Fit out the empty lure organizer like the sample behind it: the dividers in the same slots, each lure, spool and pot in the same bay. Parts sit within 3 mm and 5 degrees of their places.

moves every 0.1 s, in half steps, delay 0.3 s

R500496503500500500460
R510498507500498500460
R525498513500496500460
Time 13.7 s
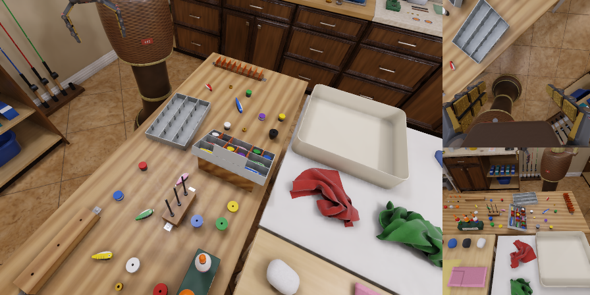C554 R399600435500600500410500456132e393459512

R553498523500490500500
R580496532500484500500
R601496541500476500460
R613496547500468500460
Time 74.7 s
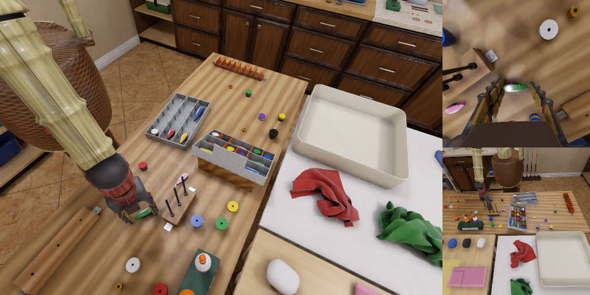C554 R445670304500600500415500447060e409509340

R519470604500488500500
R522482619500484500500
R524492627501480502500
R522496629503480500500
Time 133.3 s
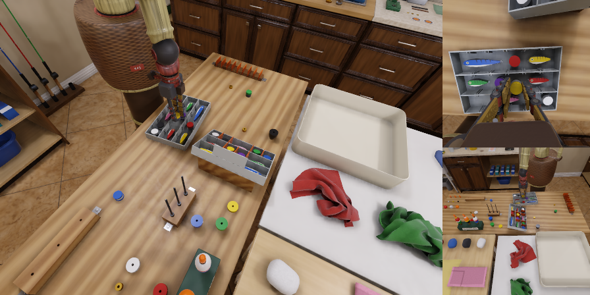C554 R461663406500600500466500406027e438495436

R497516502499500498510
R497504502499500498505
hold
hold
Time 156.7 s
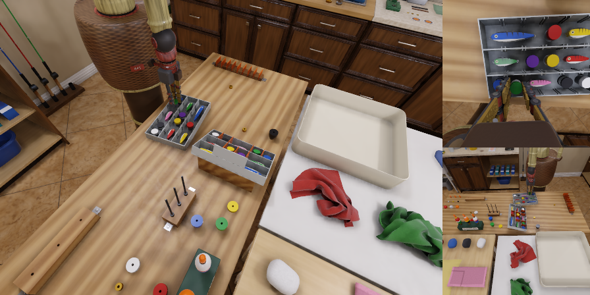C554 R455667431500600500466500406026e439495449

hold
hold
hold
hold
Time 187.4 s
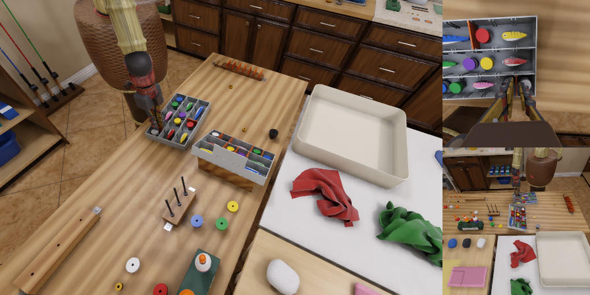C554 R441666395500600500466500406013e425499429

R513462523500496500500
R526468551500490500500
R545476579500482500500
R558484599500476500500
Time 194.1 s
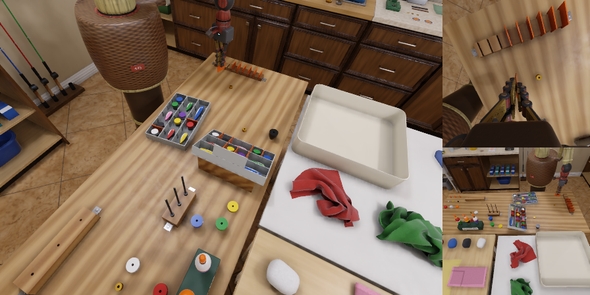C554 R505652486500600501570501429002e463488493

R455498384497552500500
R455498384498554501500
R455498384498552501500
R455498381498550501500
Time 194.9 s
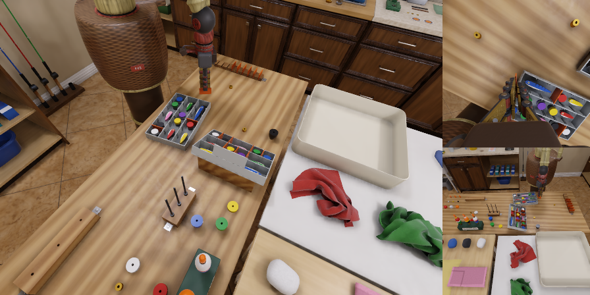C554 R488652439501600501508501400002e452488464

R453500378497536500500
R458506389498528501500
R464514407498520501500
R476520435
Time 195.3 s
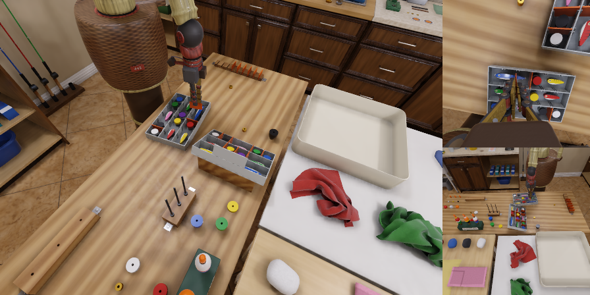C554 R479652414501600501478501402002e445490450

R485520464
R493512488
R498502497
hold
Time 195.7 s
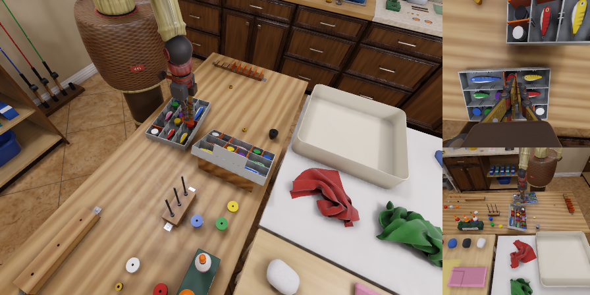C554 R473656397500600501467501406002e440495438

hold
R496498501
hold
hold
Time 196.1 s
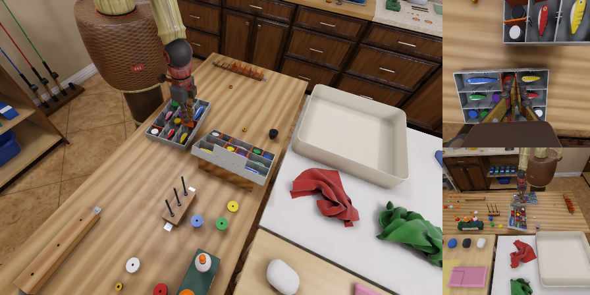C554 R473657396500600500467500406002e440497437

R498500501
R498502501
R498504501
R498504501
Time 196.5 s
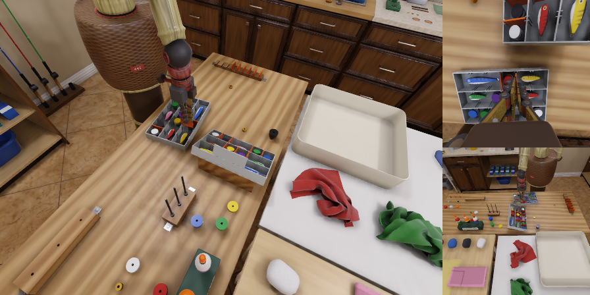C554 R473657396500600500467500406002e440497437

R497506502
R497506502
R497506500
R499506498
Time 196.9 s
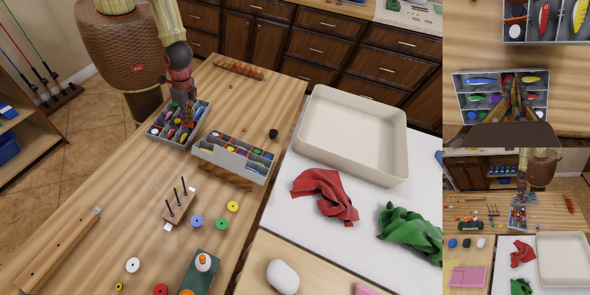C554 R473659396500600500467500406002e441498436

R497506500
R497508502
R497508502
R497508502
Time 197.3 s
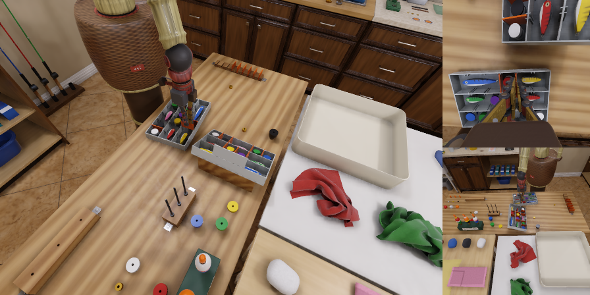C554 R473661396500600500467500406002e441499436

R497506502
R497506502
R497508502
R496508501
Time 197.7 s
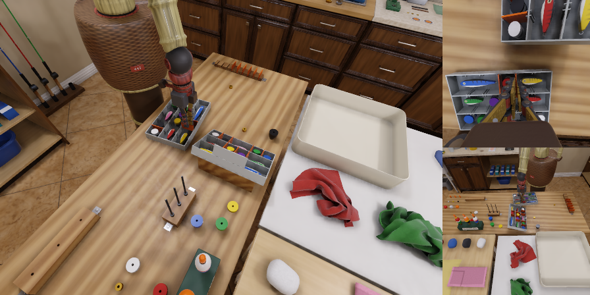C554 R473663396500600500467500406002e442501435

R496508501
R496506501500500500510
R497502502500502500507
hold
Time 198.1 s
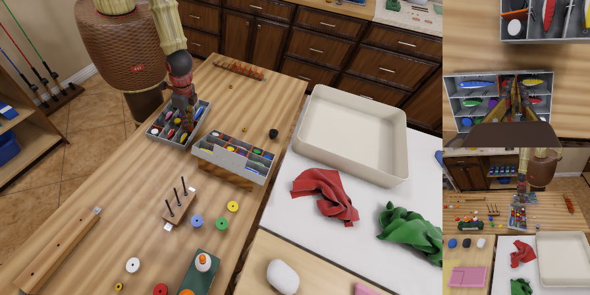C554 R473665396500600500467500406002e442503434

hold
hold
hold
hold
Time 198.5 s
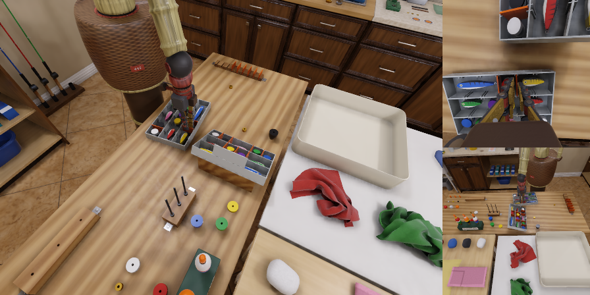C554 R473666396500600500466500406012e443504434

R497498500
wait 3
R498480501
R500466507500498500500
R511460527500494500500
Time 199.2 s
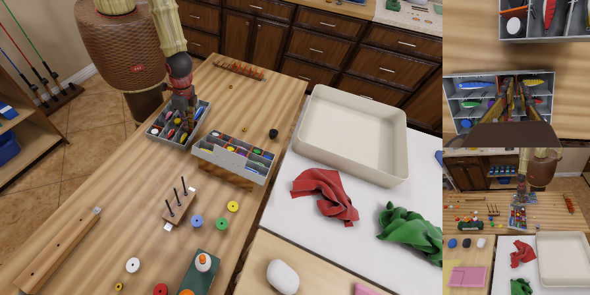C554 R473666396500600500466500406013e443504434

R518466554500488500500
R533474583500480500500
R543484603500472500500
R547492615500466500500
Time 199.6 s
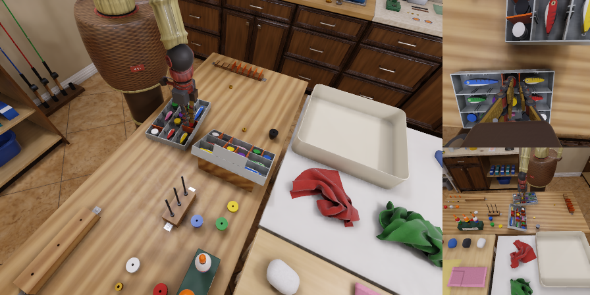C554 R473661398500600500468500405013e442500436

R547496615500462500500
R546496613502458499500
R545498612503454500500
R545496609503452500500
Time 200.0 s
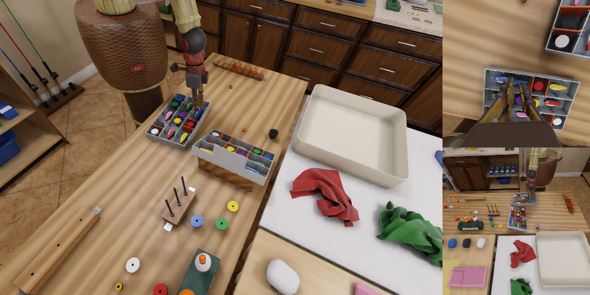C554 R483658420500600499488499401013e448495448

R545498609502450499500
R545496609502450499500
R545496609502450499500
R546496611502450499500
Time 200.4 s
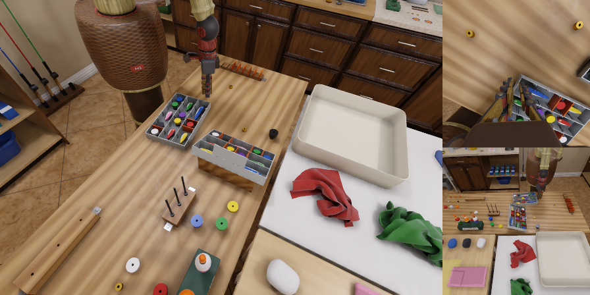C554 R493658442499600499520500402013e456493462

R546498611502450499500
R546498611502450499500
R548496609503452498500
R549496611503454498500
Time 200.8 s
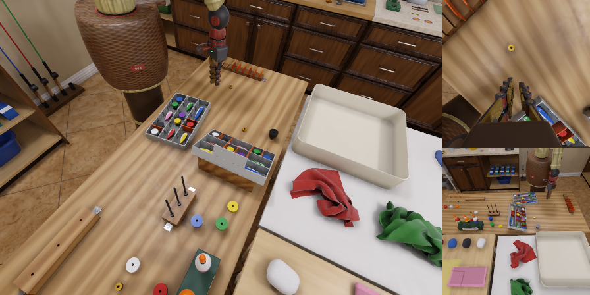C554 R502658464499600499553499415013e462493476

R547496612503458500500
R547498615503462500500
R549498614502466499500
R543500603502474499500
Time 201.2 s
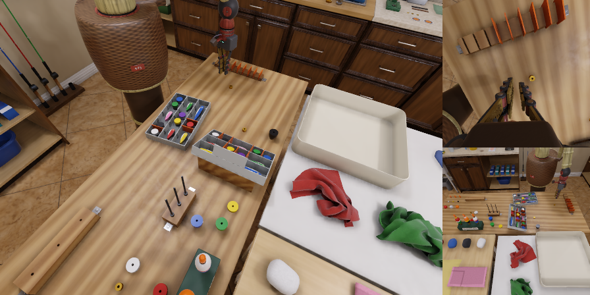C554 R511658484500600499575499434013e468493491

R536502588502482499500
R524506562
R515506539
R507502520
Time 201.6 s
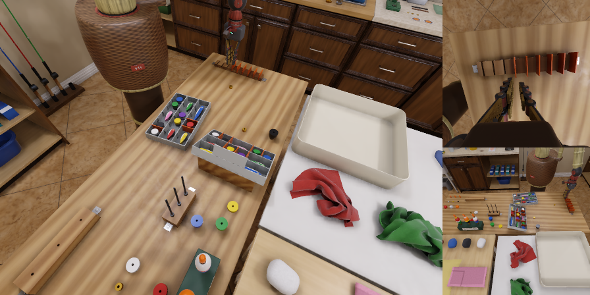C554 R521658508500600499589500454013e472496505

hold
hold
hold
R497506500
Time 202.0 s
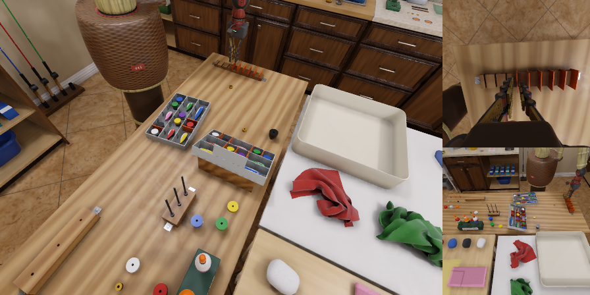C554 R524660516500600499590500456013e474499510

R497516500
R497522500
R500518500
R498514501
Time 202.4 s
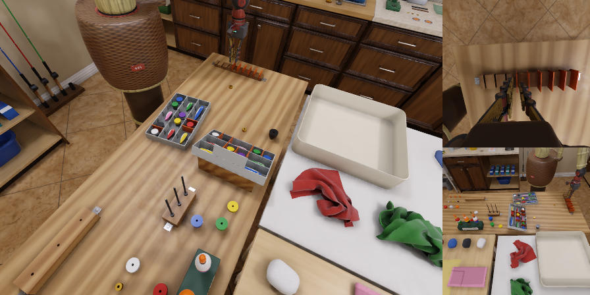C554 R525660516500600500590500456013e474499510

R496508501
R496502501
hold
R498498501500498500487
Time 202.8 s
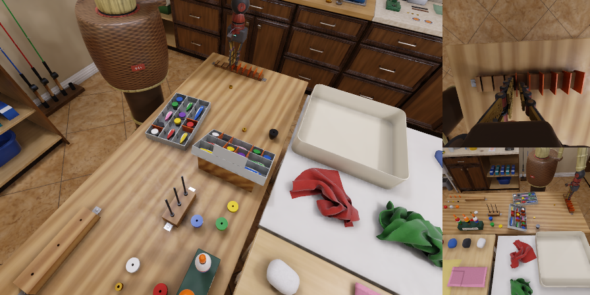C554 R525665515500600500590500456013e476503510

hold
hold
hold
hold
hold
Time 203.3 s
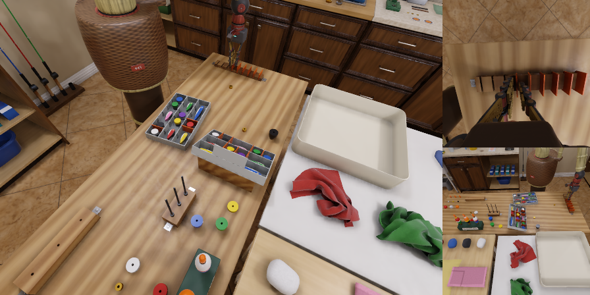C554 R525666515500600500590500457013e476504511

hold
hold
hold
hold
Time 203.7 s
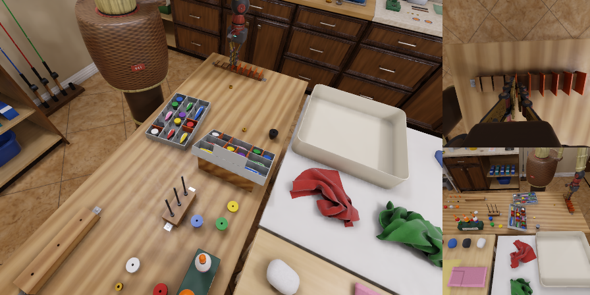C554 R525666515500600500590500457002e476503511

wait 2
R496480501
R494462499
R491446492500504500500
R483444480500508500500
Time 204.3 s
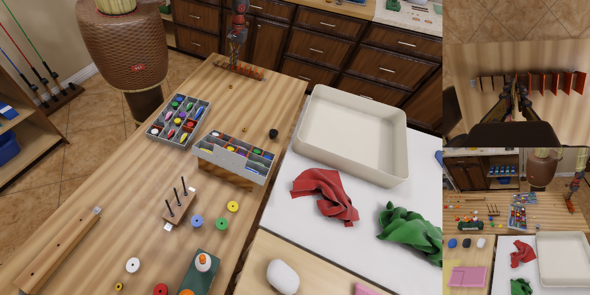C554 R525666515500600500590500457002e476503511

R467450457500512500500
R448462431500518500500
R434476412500526500500
R426486403498532501500
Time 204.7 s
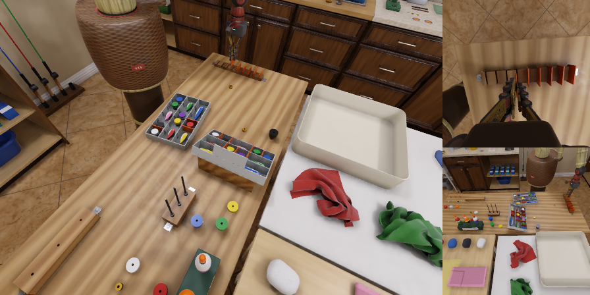C554 R522656513500600500589500454002e472496509

R425494401498536501500
R425498401498540501500
R425498404498544501500
R426498403498546501500
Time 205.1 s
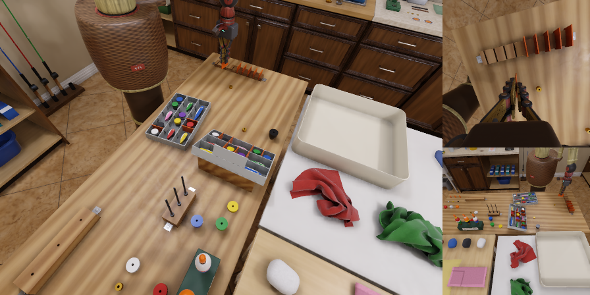C554 R511652497501600501580500441002e465489499

R427498404498546501500
R425498404498546501500
R427496404498548501500
R427496404498548501500
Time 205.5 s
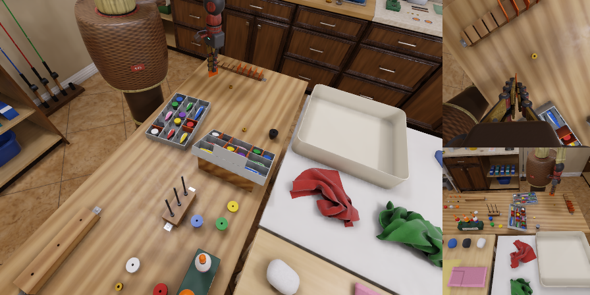C554 R495652475501600501556500417002e458486486

R427498404497548502500
R427500404497548502500
R428498402498546501500
R425498401498544501500
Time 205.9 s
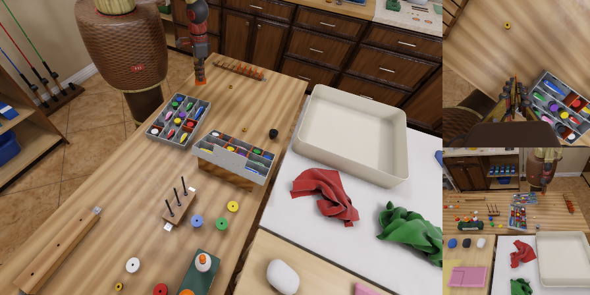C554 R481652455501600501526501404002e451484472

R424496400498542501500
R424498400498538501500
R425500398498534501500
R427502400497530502500
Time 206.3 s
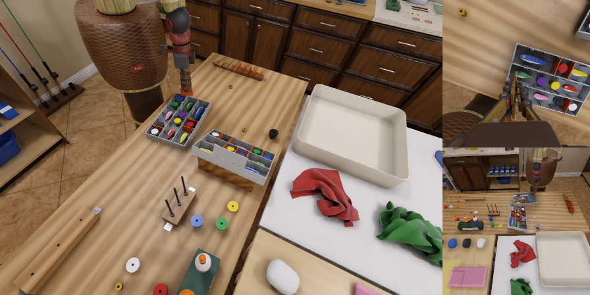C554 R466652435501600501495501400002e442484459

R434508410497524502500
R443512425497516502500
R460518450498508501500
R478518471
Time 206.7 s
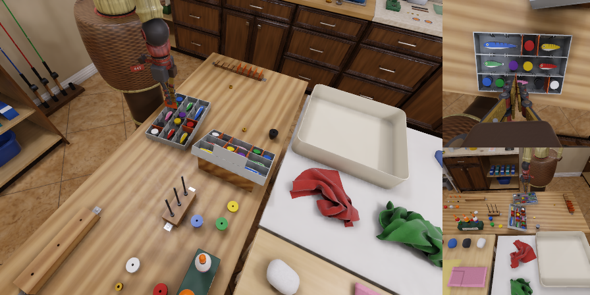C554 R452653415501600501472501404002e431485446

R492514489
R498504497498500501500
hold
hold
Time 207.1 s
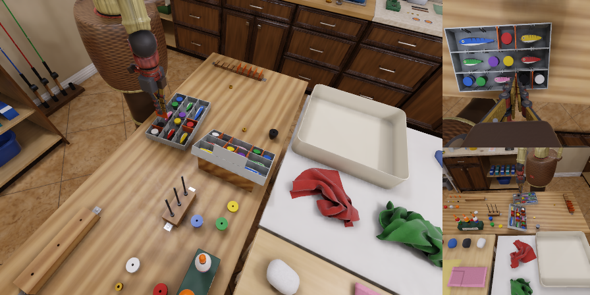C554 R445656406500600501466501406002e426489439

hold
R496500501
R497502502
R498504501
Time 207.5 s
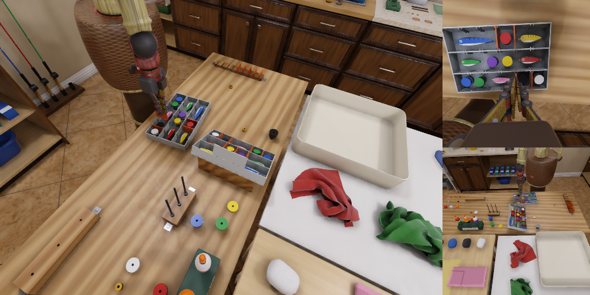C554 R445657406500600500466500406002e426490438

R498504501
R498506501
R497506502
R498508501
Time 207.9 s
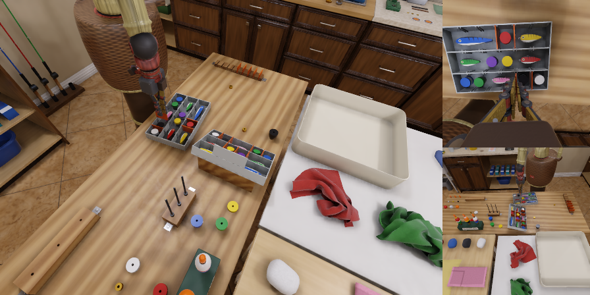C554 R445658406500600500466500406002e427491438

R498508501
R498508501
R497508502
R496508501
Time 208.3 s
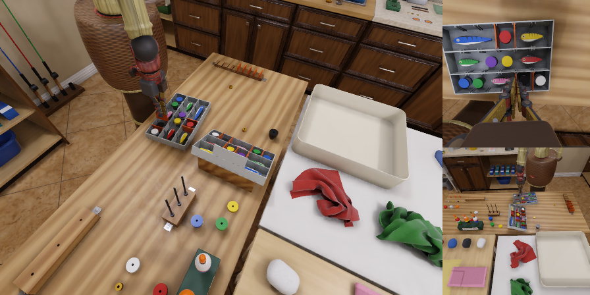C554 R445660406500600500466500406002e427492437

R496510501
R498510501
R498508501
R498508501
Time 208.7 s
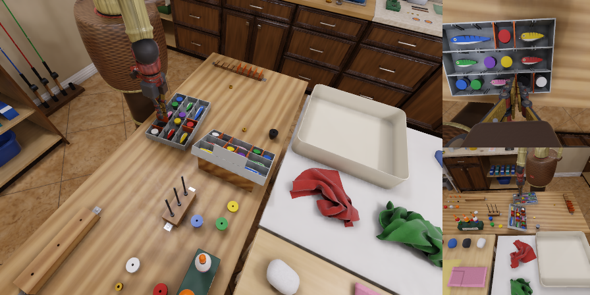C554 R445662406500600500466500406002e428494436

R496508501
R496508501
R497508502
R497506502500500500510
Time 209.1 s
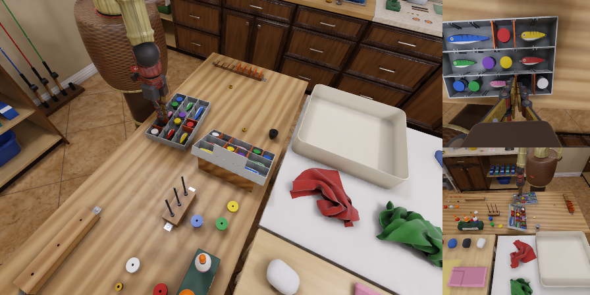C554 R445665406500600500466500406002e429496434

R498502501500500500507
hold
hold
hold
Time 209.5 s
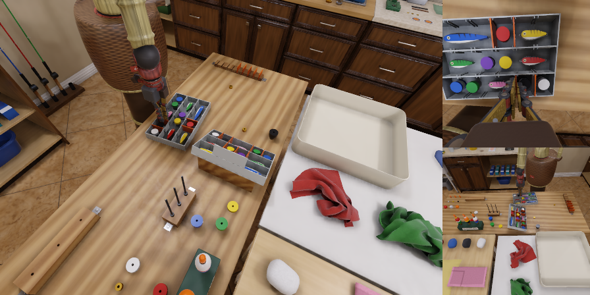C554 R445667406500600500466500406002e429498434

hold
hold
hold
hold
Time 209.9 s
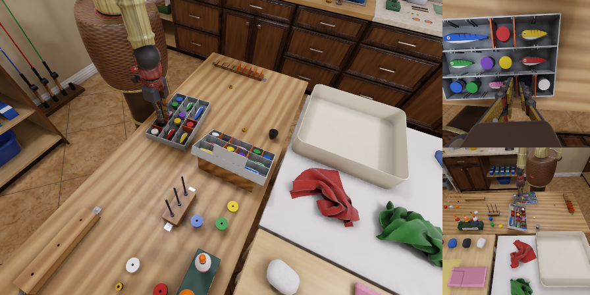C554 R445667406500600500466500406013e429498433

hold
R497482502
R500466507
R518456524500494500500
R537462549500488500500
R561472577500478500500
R574484594500472500500
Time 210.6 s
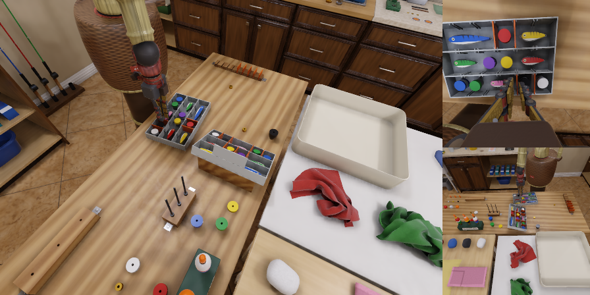C554 R446663406500600500467500406013e428495435

R580492602502464499500
R579496601502460499500
R578498599502458499500
R577498598502456499500
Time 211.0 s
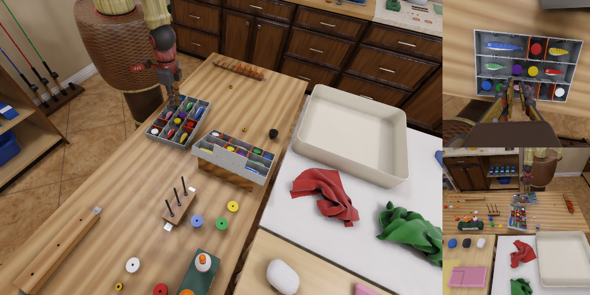C554 R459658422499600499482499402013e436490446

R577498598502452499500
R577498598502450499500
R577498598503450498500
R577498598503450498500
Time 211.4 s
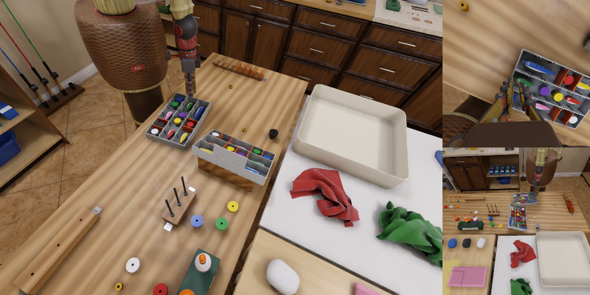C554 R475658442499600499512499401013e448489459

R575498596502450499500
R575496596502450499500
R578496596503452498500
R579498598503454498500
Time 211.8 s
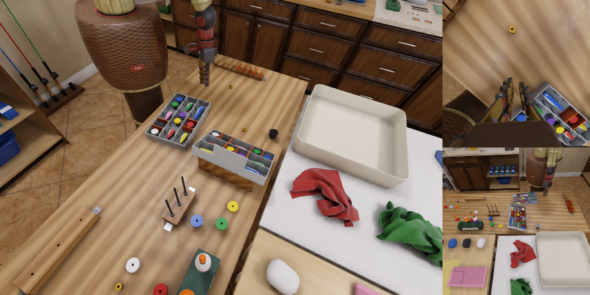C554 R490658462499600499546500411013e458490473

R581498600502456499500
R581496600502458499500
R582496601502462499500
R581498600502466499500
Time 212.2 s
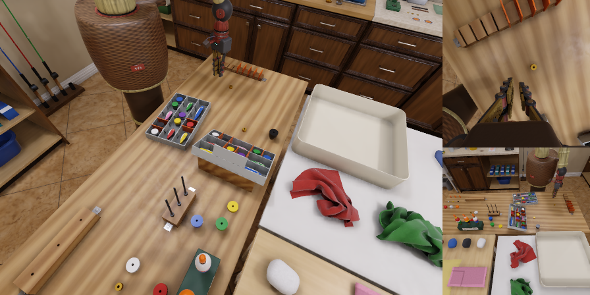C554 R506658481500600499572500431013e465492487

R573500593502474499500
R562502578503482498500
R545506556503490498500
R528506534
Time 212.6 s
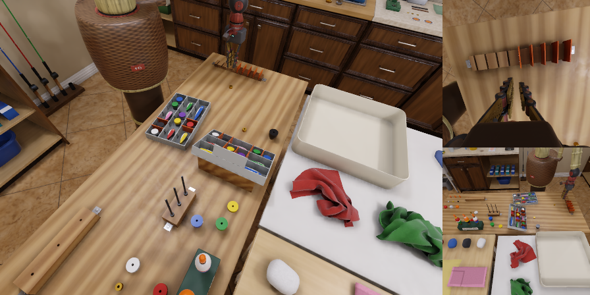C554 R523658501499600499587500451013e472496501

R512504516
hold
hold
hold
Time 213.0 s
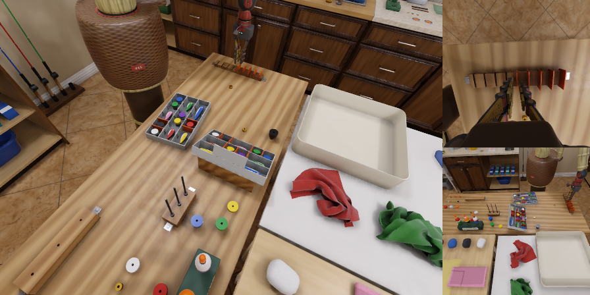C554 R532660512500600500590500457013e476501508

R496510501
R496524501
R496528501
R500518500
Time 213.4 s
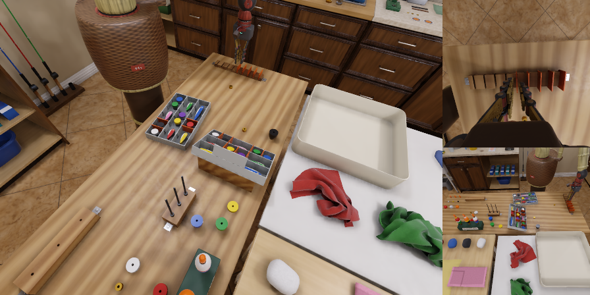C554 R532660512500600500590500457013e477501508

R498508501
hold
hold
R497496500500500500487
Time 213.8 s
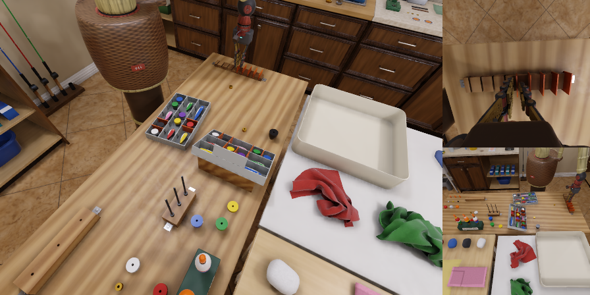C554 R532666512500600500590500457013e479505508

hold
hold
hold
hold
